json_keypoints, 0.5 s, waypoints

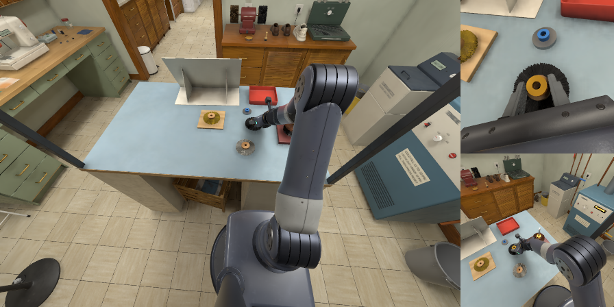R 654 66 880, 57 42 -71, 58 -82 -2, 38. Base. Head 4 56. Camera 13 158 1492, 56 4 -83, 7 -100 0
{"arm": {"points": [585.7, 15.6, 964.9, 637.2, 89.2, 880.2, 670.7, 42.0, 879.3]}, "base": [0.0, 0.0, 0.000], "head": [0.068, 0.978]}

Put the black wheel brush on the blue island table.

{"arm": {"points": [584.9, 15.8, 957.7, 639.5, 85.0, 872.9, 667.3, 45.8, 872.4]}, "base": [0.1, 0.0, 0.000], "head": [0.067, 0.976]}
